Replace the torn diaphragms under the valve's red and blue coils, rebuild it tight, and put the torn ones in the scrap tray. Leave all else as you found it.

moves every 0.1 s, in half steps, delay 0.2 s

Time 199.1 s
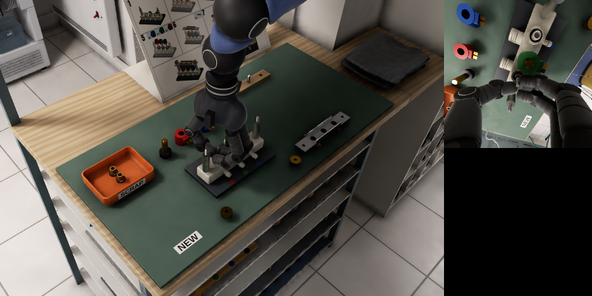C546 R509677411497600498588501453000t500488658i515511660m485508659e601548460

Rt500501500i500499500
R500496497t500499500i500499500
Rt500498500i500502500m500502500
Rt500497500i500503500m500503500
Rt500496500i500505500m500505500
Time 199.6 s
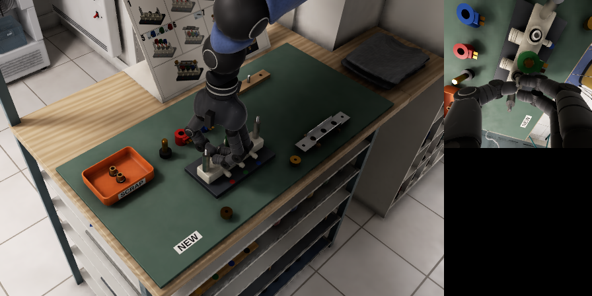C546 R509677411497600498588501453000t500487659i515511661m485508659e601548460

Rt500497500m500505500
hold
R500484497m500503501
R500464497i500500499
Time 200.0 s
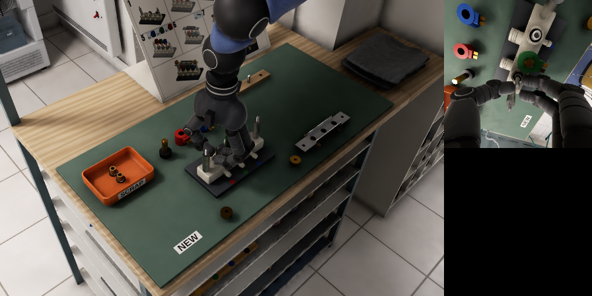C546 R509677411497600498588501452008t500483659i515515661m485513659e601548460

R500442497
R502432496
R504438510
R509460533500498497500e525478504
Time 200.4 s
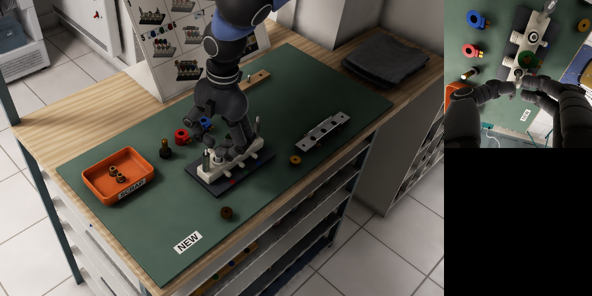C546 R509668411497600498588501452010t500483659i515516660m485515660e603545460

R516476561500496497500e529486511
R523488586501494499500e539492521
R525490600501492499500
R526492604503492497500
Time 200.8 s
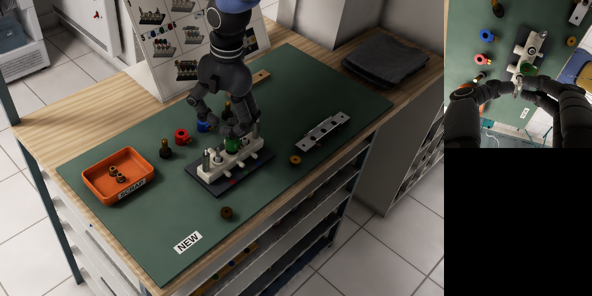C546 R511661421498600498589500454010t500483659i515516660m485515660e609539460

R526494604503494497500
R528496603503494497500e533502518
R526498604503492497500e529500514
R526500604503492497500e525502512
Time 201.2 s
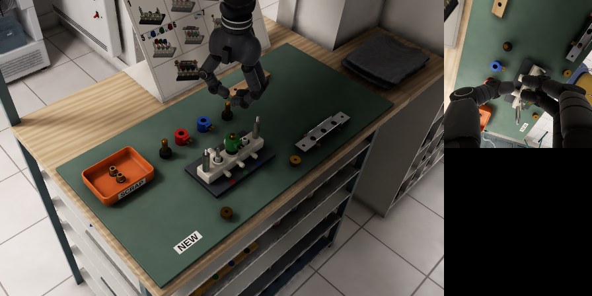C546 R517660443500600499591500459010t500483659i515516660m485515660e618538466

R528502606504494496500
R528508606506494497500
R525516603504492499500
R525528600503492497500
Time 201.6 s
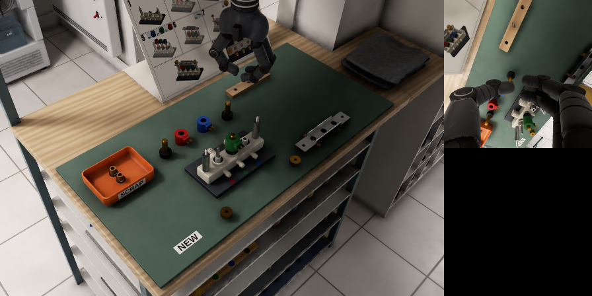C546 R523661466502600500593498464010t500483659i515516660m485515660e625538469

R524542590503494497500e506552530
R522558576504496499500e503564533
R515564551504496499500
R508556526
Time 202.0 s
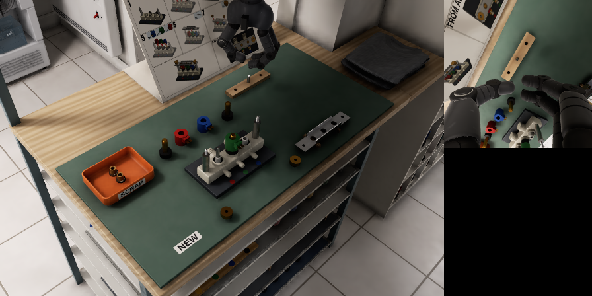C546 R528668487504600501595497469010t500483659i515516660m485515660e628544473

R501534504
hold
hold
R500496497
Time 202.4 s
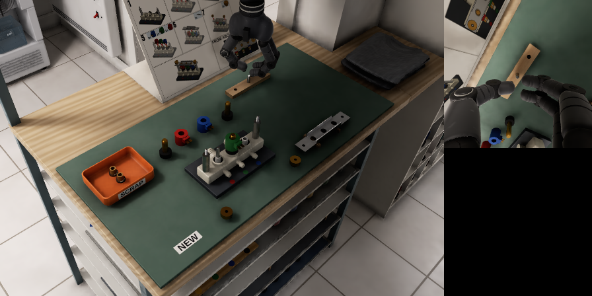C546 R529679493504600502595497470010t500483659i515516660m485515660e628552477

hold
R500504497
R500514497
R502528496
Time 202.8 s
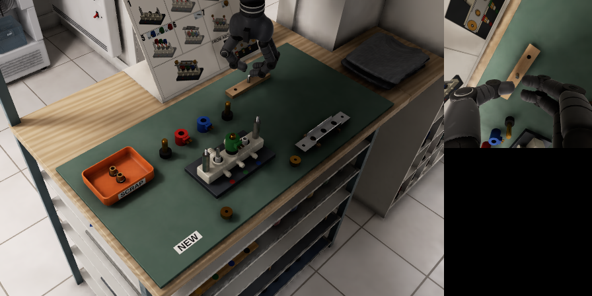C546 R529679493504600503595497470010t500483659i515516660m485515660e628552477

R500542497e495552518
R500542497e498558521
R501532499
R500514497
